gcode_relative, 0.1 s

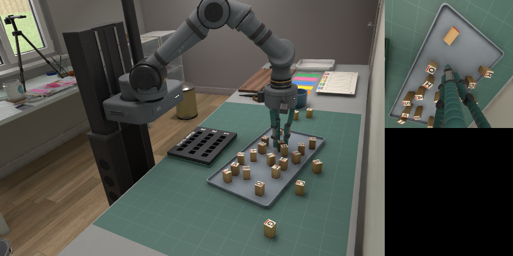R 581 66 35, 0 -1 -100, 45 89 0, 24. Base. Camera 791 -808 546, -48 76 -44, 87 48 -11

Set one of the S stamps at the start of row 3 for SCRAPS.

G91 G1 X-0.1 Y0.0 Z5.7 A0.0 B0.0 C0.0 S13.6
